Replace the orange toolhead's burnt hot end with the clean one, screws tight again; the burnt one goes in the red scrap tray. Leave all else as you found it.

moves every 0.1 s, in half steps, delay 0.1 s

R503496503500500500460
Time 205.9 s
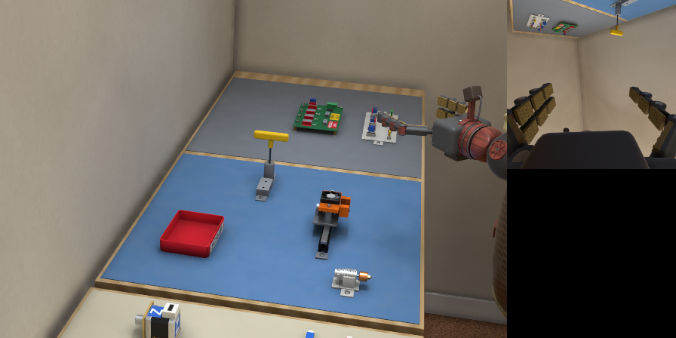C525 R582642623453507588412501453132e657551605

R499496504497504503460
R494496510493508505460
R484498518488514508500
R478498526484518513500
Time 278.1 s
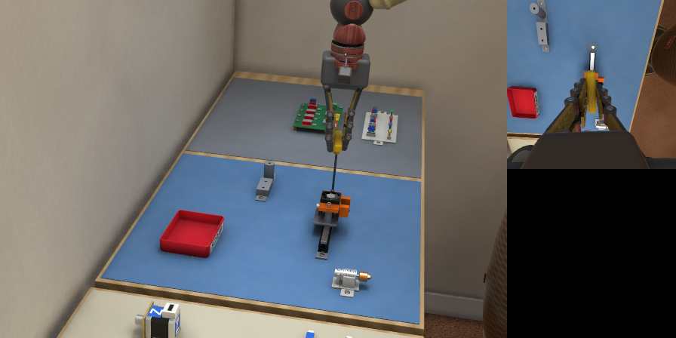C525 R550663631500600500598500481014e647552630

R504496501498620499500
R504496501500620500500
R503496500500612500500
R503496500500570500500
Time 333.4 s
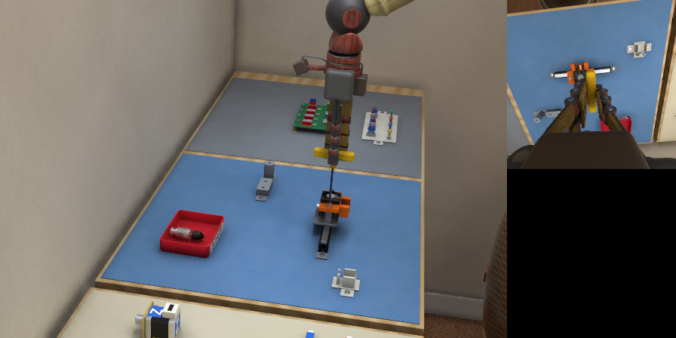C525 R547663616500600499476499403014e643550626

R502500501
hold
hold
R502500501500548500500
R503500500500596500500
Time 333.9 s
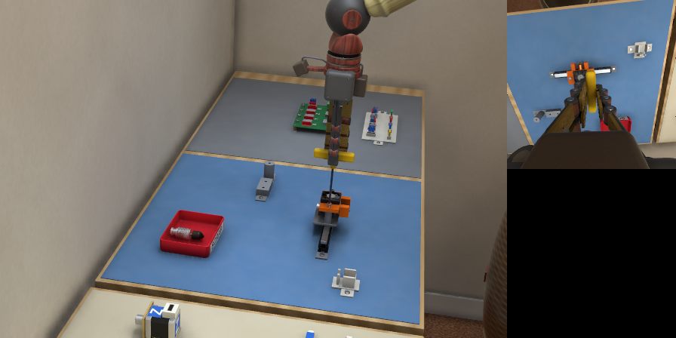C525 R547663616500600499477499403014e642550626

R504500501500616500500
R504500501500616500500
R503500503500618500500
R503500503501618498500
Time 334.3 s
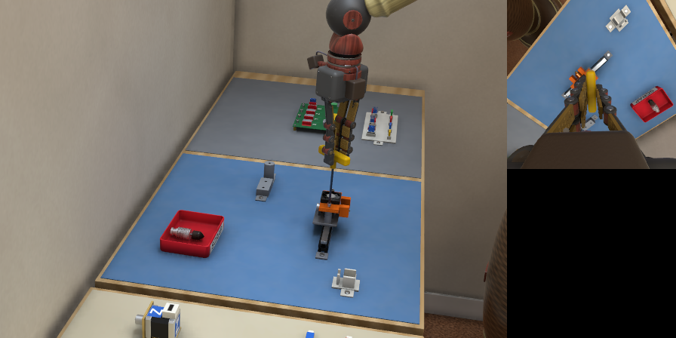C525 R547663616500600499416499446014e643550626

R503500503501618498500
R504500501500618500500
R504500501500618500500
R504500501500616500500
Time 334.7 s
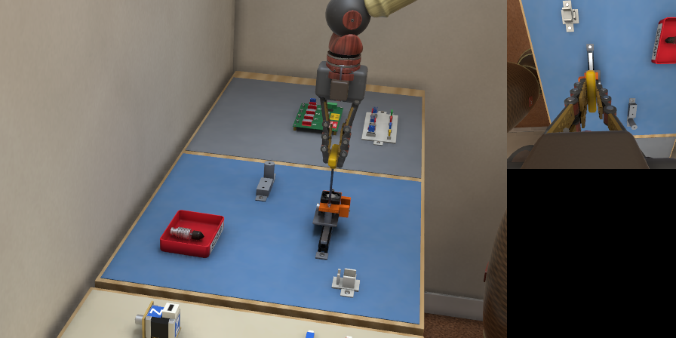C525 R547664616500600499404500529014e643550626

R504500501498616499500
R504500501498618499500
R504500501498618499500
R504500501498616499500
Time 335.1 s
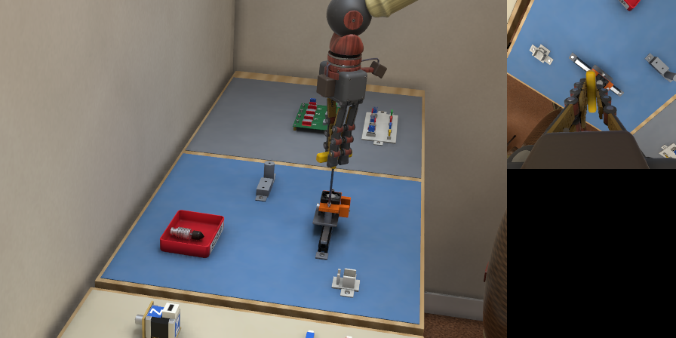C525 R547664616500600499460500592014e643550626

R504500501498616499500
R504500501498618499500
R504500501498618499500
R503500500498618499500
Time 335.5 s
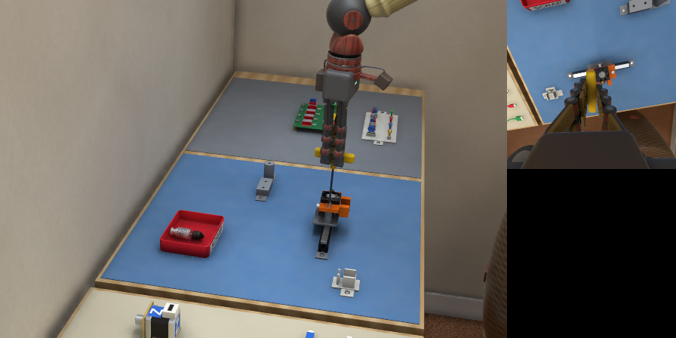C525 R547664616500600500544500590014e643550626

R503500500500618500500
R503500500500616500500
R504500501500616500500
R504500501498618499500
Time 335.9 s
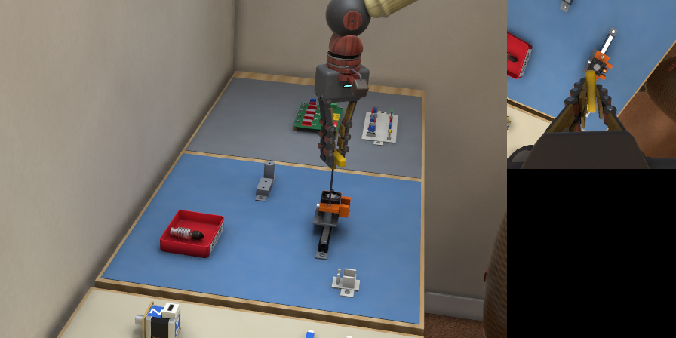C525 R547664616500600500597500525014e642551626

R504500501500618500500
R503500500500610500500
R503500500500568500500
R503500500500526500500
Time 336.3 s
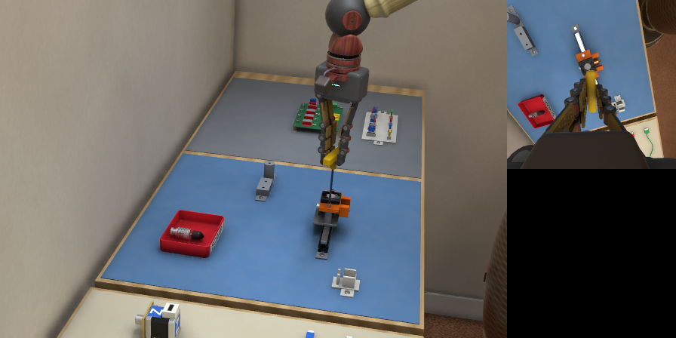C525 R547664616500600500583500444014e642551626

hold
hold
R502494501
R502488501500492500500
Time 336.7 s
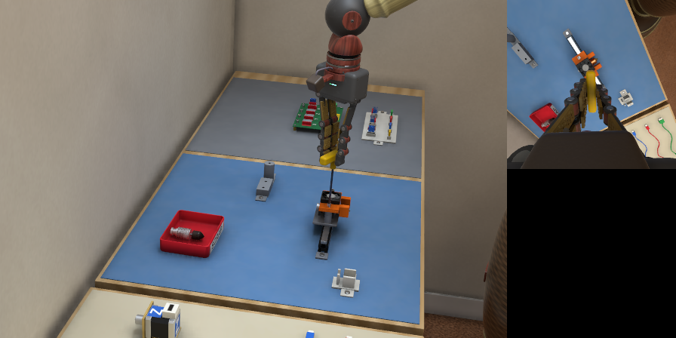C525 R547664616501600500576500435014e642551626

R502486501500450500500
R504490501502406501500
R504494501502386501500
R503496500500382500500
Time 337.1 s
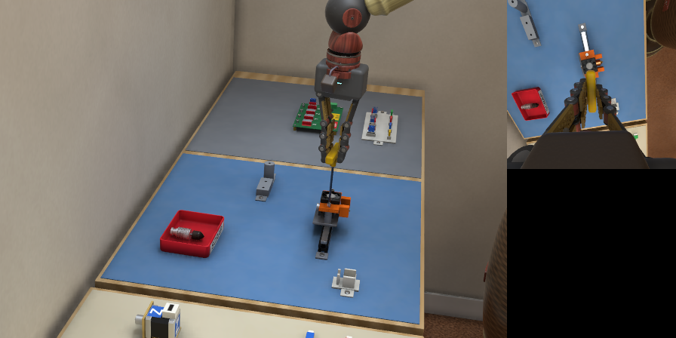C525 R547662616500600501597500476014e643550626

R502496501500380500500
R503496503500380500500
R504496501500382500500
R504496501500382500500
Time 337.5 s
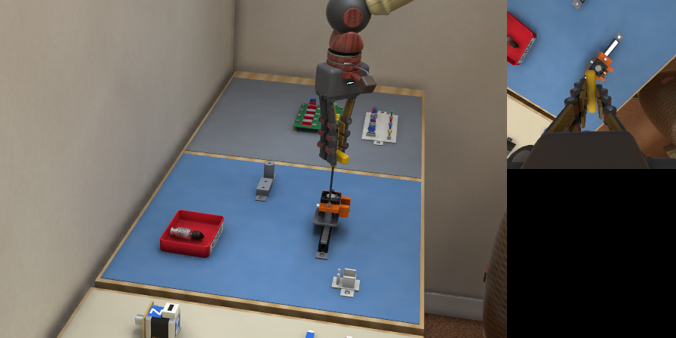C525 R547662616500600500580500560014e643550626

R503498500500380500500
R502498501500380500500
R502496501502380501500
R503496503502380501500
